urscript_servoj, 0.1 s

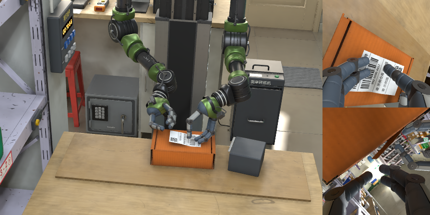R joints -41 -12 90 -68 -56 19, 519 -16 114, 93 34 -12, -23 82 52, 12, tips 0 -15 146, 12 13 147, -12 14 147. L joints 3 -2 92 70 -64 87, 557 94 101, 39 -40 -83, 29 -80 52, 24, tips 0 22 146, 12 -20 146, -12 -18 146. Torso joints 770. Base. Camera 2180 101 1116, -87 -7 -49, -10 99 4
servoj([-0.7175, -0.2110, 1.5656, -1.1823, -0.9809, 0.3371]) # right
rq_move(231) # right
set_thumb([0.000, -0.015, 0.146]) # right
set_index([0.012, 0.013, 0.147]) # right
set_middle([-0.012, 0.014, 0.147]) # right
servoj([0.0506, -0.0283, 1.6007, 1.2277, -1.1096, 1.5154]) # left
rq_move(207) # left
set_thumb([0.000, 0.022, 0.146]) # left
set_index([0.012, -0.020, 0.146]) # left
set_middle([-0.012, -0.018, 0.146]) # left
set_torso([0.770])
set_base([0.000, 0.000, 0.0000])

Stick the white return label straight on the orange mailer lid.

servoj([-0.7171, -0.2080, 1.5649, -1.1799, -0.9816, 0.3333]) # right
rq_move(230) # right
servoj([0.0526, -0.0291, 1.5790, 1.2374, -1.1055, 1.4905]) # left
rq_move(173) # left
set_index([0.012, -0.021, 0.147]) # left
set_middle([-0.012, -0.052, 0.149]) # left
